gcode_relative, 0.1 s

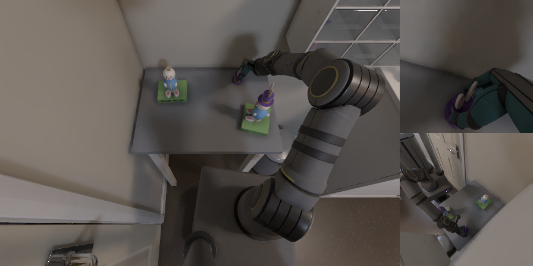R 601 91 24, -8 49 -87, 99 -7 -13, 28, tips 13 17 105, 18 57 106, 4 58 106. Base. Camera 2 168 635, 44 7 -90, 15 -99 0

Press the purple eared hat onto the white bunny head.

G91 G1 X0.0 Y0.0 Z0.0 A0.0 B0.0 C0.0 S12.1
M100 (thumb) 0.5 7.9 -2.4
M100 (index) 0.1 -5.9 -2.6
M100 (middle) 0.0 -2.5 -0.9
